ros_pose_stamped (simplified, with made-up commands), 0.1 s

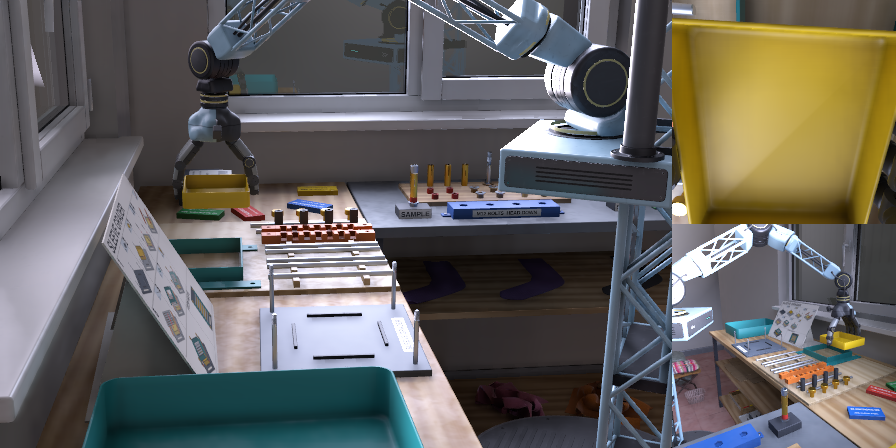R 823 145 153, 2 0 -100, 86 52 2, 138, tips 0 -83 176, 30 78 178, 0 78 178, -30 78 178. Base. Camera -197 1828 627, 38 -88 -28, -92 -40 0
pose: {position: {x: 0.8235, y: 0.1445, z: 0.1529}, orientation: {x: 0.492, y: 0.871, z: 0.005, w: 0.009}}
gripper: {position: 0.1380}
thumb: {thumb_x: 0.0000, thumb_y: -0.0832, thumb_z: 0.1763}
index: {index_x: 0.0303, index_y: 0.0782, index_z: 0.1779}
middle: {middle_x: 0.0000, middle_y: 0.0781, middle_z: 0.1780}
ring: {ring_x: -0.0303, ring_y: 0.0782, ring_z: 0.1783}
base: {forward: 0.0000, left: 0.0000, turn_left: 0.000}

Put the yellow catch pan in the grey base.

pose: {position: {x: 0.7697, y: 0.1806, z: 0.1667}, orientation: {x: 0.492, y: 0.870, z: 0.000, w: 0.005}}
gripper: {position: 0.1232}
thumb: {thumb_x: 0.0000, thumb_y: -0.0739, thumb_z: 0.1787}
index: {index_x: 0.0303, index_y: 0.0715, index_z: 0.1792}
middle: {middle_x: 0.0000, middle_y: 0.0719, middle_z: 0.1797}
ring: {ring_x: -0.0303, ring_y: 0.0735, ring_z: 0.1793}
